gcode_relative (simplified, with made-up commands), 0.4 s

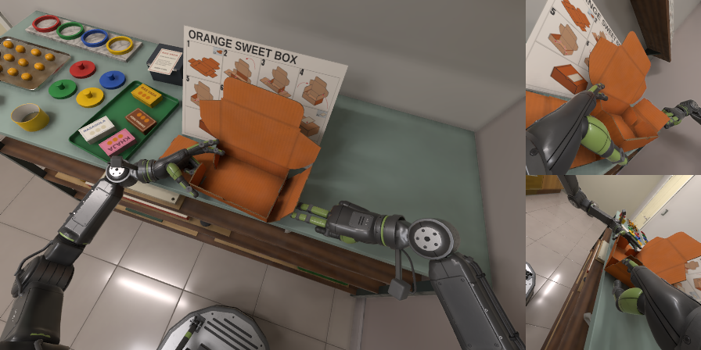R 521 -71 935, 1 15 -99, -3 99 15, 53, tips 24 76 101, 26 143 97, -4 144 111, -9 38 59, -21 38 54. L 505 273 915, 1 -99 -12, -98 1 -21, 96, tips 8 7 124, 27 -143 97, 12 -126 122, -10 -37 59, -21 -38 54. Base. Camera 299 24 1510, 43 18 -89, 49 -87 6

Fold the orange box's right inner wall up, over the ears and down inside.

T1 G91 G1 X1.5 Y0.6 Z-0.2 A0.0 B0.0 C0.0 S57.5
T1 M100 (index) 1.1 -0.1 -1.1
T1 M100 (middle) 11.3 13.9 -11.2
T2 G91 G1 X-0.4 Y0.3 Z-0.3
T2 M100 (thumb) -4.4 0.4 -1.7
